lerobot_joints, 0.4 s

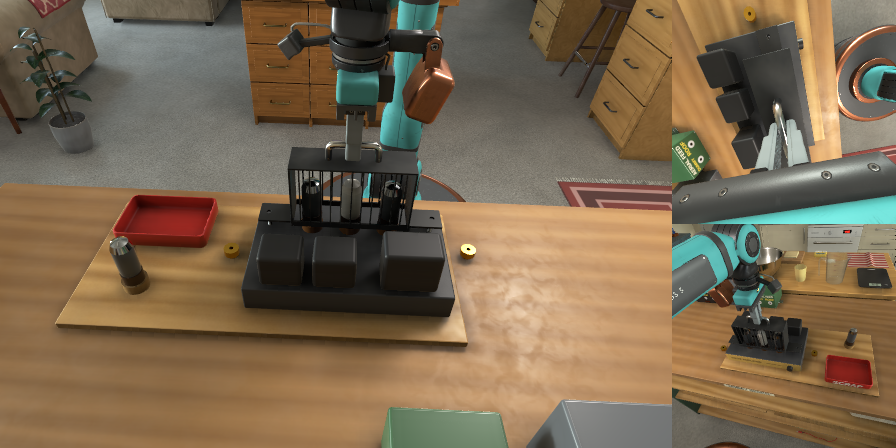R joints 5 -5 94 0 91 -104, 597 -44 208, 0 0 -100, -99 -17 0, 9. Base. Camera 1117 36 547, -72 -14 -68, -21 98 2
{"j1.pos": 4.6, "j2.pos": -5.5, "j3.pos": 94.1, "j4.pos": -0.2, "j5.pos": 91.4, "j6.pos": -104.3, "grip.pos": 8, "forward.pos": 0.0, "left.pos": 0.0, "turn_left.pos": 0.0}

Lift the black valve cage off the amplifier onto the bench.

{"j1.pos": 4.3, "j2.pos": -2.8, "j3.pos": 81.0, "j4.pos": -0.2, "j5.pos": 101.8, "j6.pos": -104.0, "grip.pos": 0, "forward.pos": 0.0, "left.pos": 0.0, "turn_left.pos": 0.0}
